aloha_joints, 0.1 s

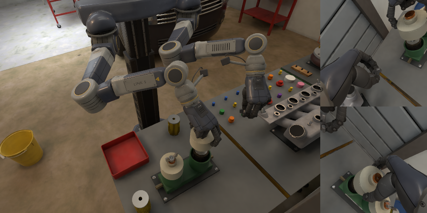R joints 25 84 -73 83 57 -78 41, 595 -60 1081, 0 0 -100, 97 26 0, 76, tips 15 0 124, 24 91 125, 6 92 125, -10 40 58, -21 40 53. L joints -42 86 75 83 -50 -89 -63, 598 132 1088, 0 0 -100, -89 46 0, 12, tips 15 -32 124, 24 -58 125, 6 -60 125, -10 -43 56, -22 -42 50. Torso joints 624. Base. Camera 880 -346 1622, -63 29 -72, 47 88 -6
[-0.726, 1.503, 1.301, 1.446, -0.874, -1.551, -1.106, 0.13, 0.015, -0.032, 0.124, 0.024, -0.058, 0.125, 0.006, -0.060, 0.125, -0.010, -0.043, 0.056, -0.022, -0.042, 0.050, 0.434, 1.463, -1.279, 1.455, 0.999, -1.354, 0.712, 0.79, 0.015, 0.000, 0.124, 0.024, 0.091, 0.125, 0.006, 0.092, 0.125, -0.010, 0.040, 0.058, -0.021, 0.040, 0.053, 0.624, 0.000, 0.000, 0.000]

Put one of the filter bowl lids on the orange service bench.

[-0.727, 1.503, 1.300, 1.448, -0.874, -1.552, -1.106, 0.00, 0.016, -0.042, 0.121, 0.023, -0.054, 0.124, 0.006, -0.053, 0.123, -0.011, -0.043, 0.056, -0.021, -0.041, 0.051, 0.482, 1.487, -1.243, 1.539, 1.027, -1.418, 0.737, 0.64, 0.016, 0.024, 0.124, 0.023, 0.079, 0.126, 0.006, 0.083, 0.124, -0.010, 0.040, 0.058, -0.021, 0.041, 0.052, 0.624, 0.000, 0.000, 0.000]
